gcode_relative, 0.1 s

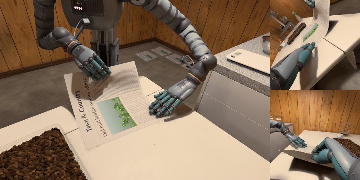R 244 99 867, -6 67 -74, 81 47 36, 0, tips 16 39 125, 23 49 125, 5 49 125, -13 47 121, -28 49 109. L 258 365 740, 9 -4 -100, -57 82 -8, 30, tips 55 -104 75, 27 -144 97, 5 -155 101, -17 -143 101, -40 -124 85. Camera 771 253 1192, -80 -6 -60, -12 99 6

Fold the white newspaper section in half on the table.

T1 G91 G1 X4.8 Y5.4 Z4.5 A-1.8 B3.4 C-0.5 S0.0
T2 G91 G1 X0.5 Y1.5 Z-0.2 A0.0 B0.0 C0.0 S15.2
